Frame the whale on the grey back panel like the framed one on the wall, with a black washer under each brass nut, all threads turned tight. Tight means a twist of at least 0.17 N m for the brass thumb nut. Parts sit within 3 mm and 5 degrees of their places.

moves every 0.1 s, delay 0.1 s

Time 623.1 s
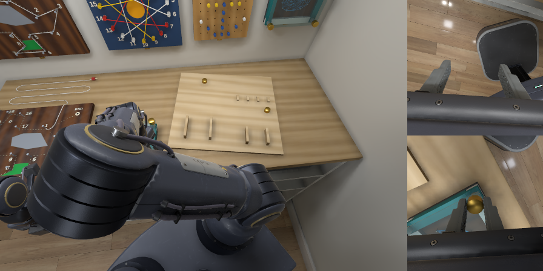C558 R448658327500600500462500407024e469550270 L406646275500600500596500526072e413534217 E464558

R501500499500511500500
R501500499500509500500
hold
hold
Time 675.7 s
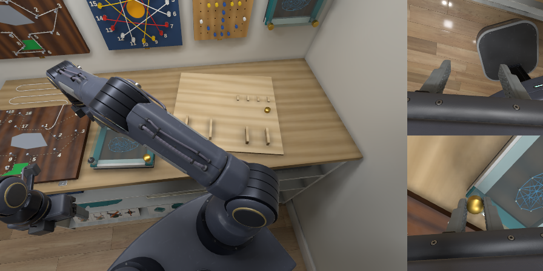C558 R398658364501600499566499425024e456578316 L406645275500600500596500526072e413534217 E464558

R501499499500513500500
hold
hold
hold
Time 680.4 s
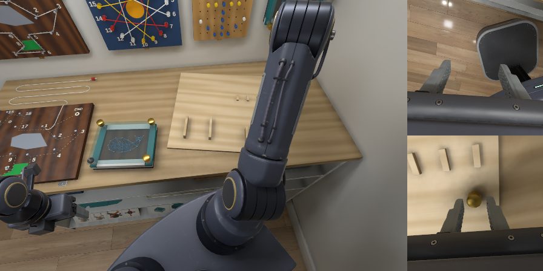C558 R566665389499600499600501490034e540552339 L406646275500600500596500526072e412534217 E464558

hold
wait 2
R498499498
hold
hold
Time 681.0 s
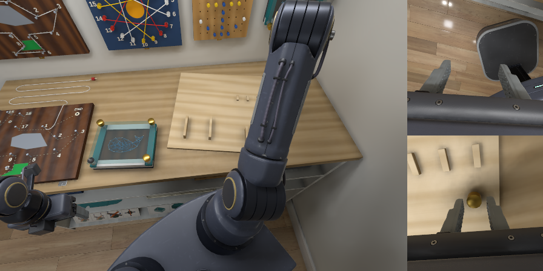C558 R566665389499600500599500490034e540552339 L406645275500600500596500526072e412534217 E464558

hold
R500500499
R499503498
R499505498
R499505498
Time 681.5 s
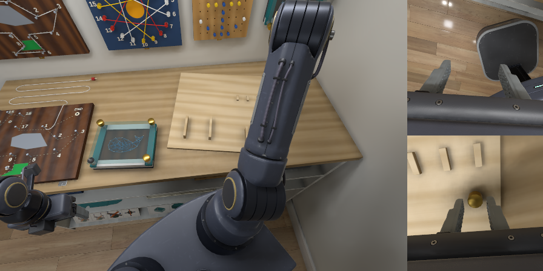C558 R566666388499600500599500490034e540553339 L406646275500600500596500526072e412534217 E464558

R500505499
R500505499
R500505499
R500504499
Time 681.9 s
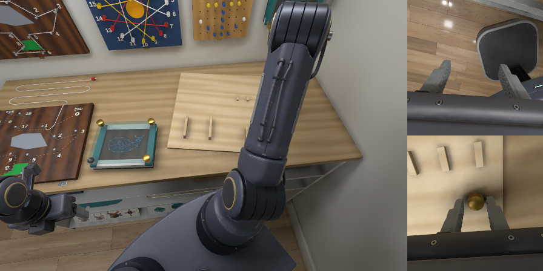C558 R566668388499600500599500490034e540554341 L406646275500600500596500526072e412534217 E464558

R500504498
hold
R500500499
hold
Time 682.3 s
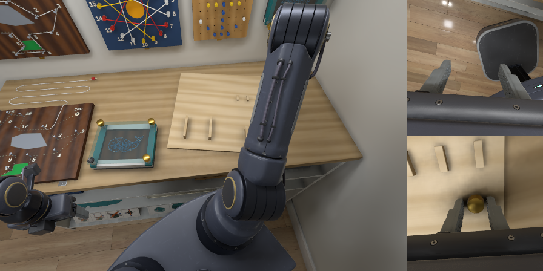C558 R566670388499600500599500490034e540554341 L406645275500600500596500526072e412534217 E464558

hold
R500499499501500499482
hold
R500499499500500500500
hold
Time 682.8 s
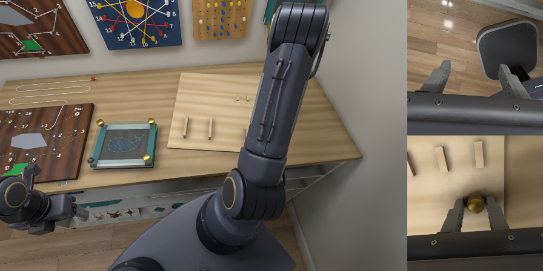C558 R566670388500600500599500490033e540554341 L406646275500600500596500526072e412534217 E464558

hold
hold
hold
R500495499
R500489499e496495496
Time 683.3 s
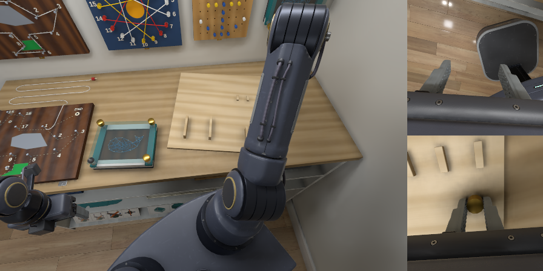C558 R566670388500600500599500490024e540554341 L406646275500600500596500526072e412534217 E464558

R500476499e495489490
R500463499
R492458496500494500500
R480463491500486500500
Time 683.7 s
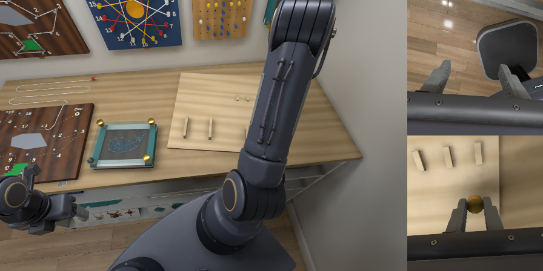C558 R565657388500600500600500493024e538548334 L406646275500600500596500526072e412534217 E464558

R465476485500476500500
R452488480500467500500
R445497477500462500500
R444499477500461500500
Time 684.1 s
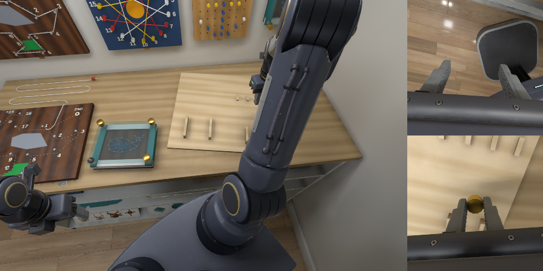C558 R547651381500600500594500535024e537540323 L406646275500600500596500526072e412534217 E464558

R444499477500461500500
R445499477500461500500
R444499477500460500500
R444499477499460500500
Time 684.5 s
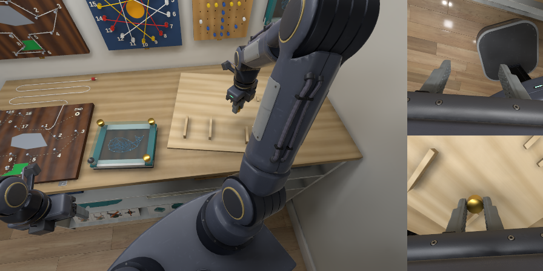C558 R524651372500600500560499580024e536537318 L406646275500600500596500526072e412534217 E464558

R445499477499461501500
R444500476500461501500
R445500477500462501500
R445499478500462500500
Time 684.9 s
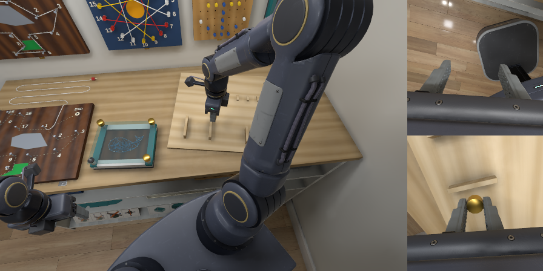C558 R500651363500600500508500600024e532536318 L406646275500600500596500526072e412534217 E464558

R446499478500461500500
R446499477500461500500
R445499477500461501500
R445499478500462501500
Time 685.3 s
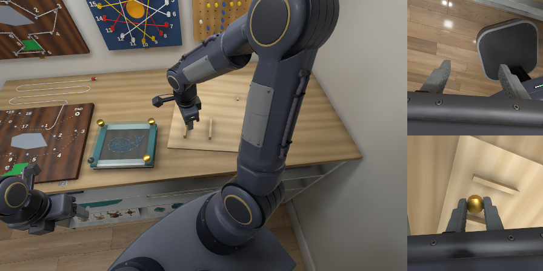C558 R478651354500600500453500588024e524538321 L406646275500600500596500526072e412534217 E464558

R444499477500461501500
R445499477500461500500
R445499477500461500500e465510508
R446500478500462500500
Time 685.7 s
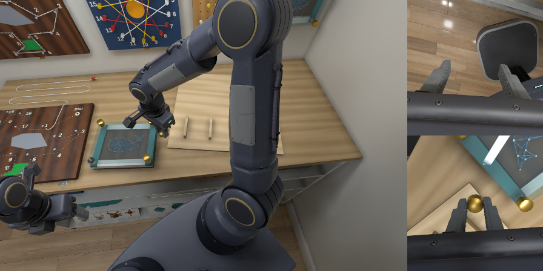C558 R455651345501600500413501550024e511541326 L406646275500600500596500526072e413534217 E464558

R445500477500461501500
R445499478500461501500
R446499478500462501500
R445499477500461501500
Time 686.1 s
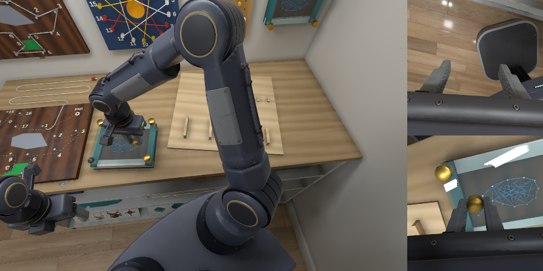C558 R431651336500600500400500495024e496548329 L406646275500600500596500526072e413534217 E464558

R447499478500462500500
R445499478500460500500
R449500479500463501500
R458501482500469501500
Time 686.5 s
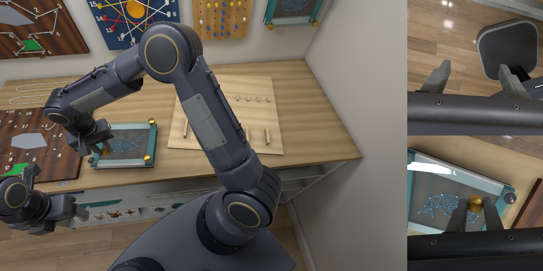C558 R409651327501600500417501444024e480559329 L406646275500600500596500526072e413534217 E464558

R469503487500477501500
R481506492500486501500
R491505497500493501500
hold
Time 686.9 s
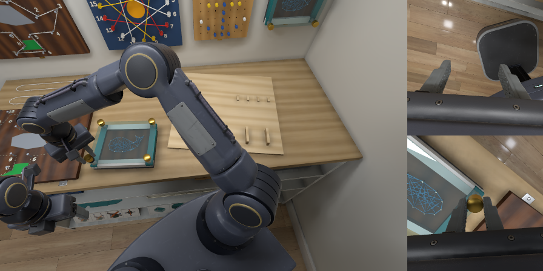C558 R400653324500600500433500426024e472565328 L406646275500600500596500526072e413534217 E464558

hold
hold
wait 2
R503500500
hold
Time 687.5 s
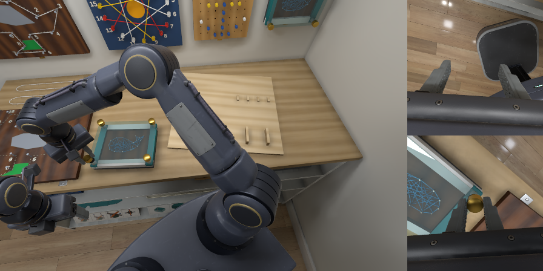C558 R400653323500600500433500426024e472565328 L406646275500600500596500526072e413534217 E464558

R502499501
hold
hold
hold
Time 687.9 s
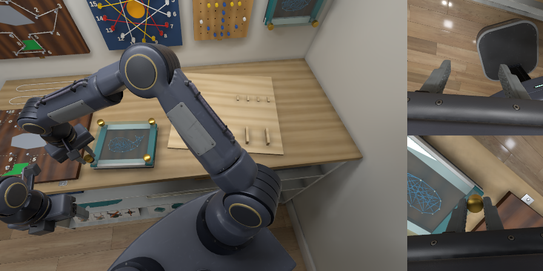C558 R400653324500600500433500426024e472565328 L406646275500600500596500526072e413534217 E464558

R500501501
R499503502
R498504503
R499504503
R500504502
